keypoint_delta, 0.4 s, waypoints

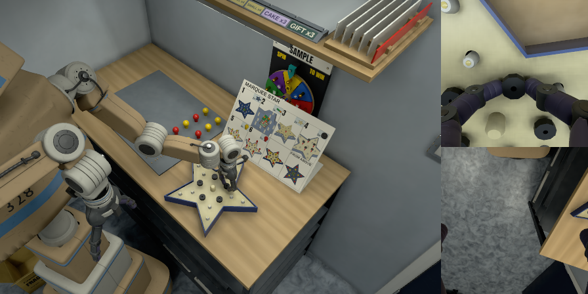R -244 755 364, 0 100 0, 41 0 91, 126, tips 0 -74 146, 0 74 147. L 38 1111 720, 0 100 1, 56 1 -83, 18, tips 0 17 145, 0 -18 146. Base. Camera 1158, 1 77 64, 100 -1 0

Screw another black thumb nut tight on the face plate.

R500500500 L500501502469500508530501487t500490497i500514495 B500500500
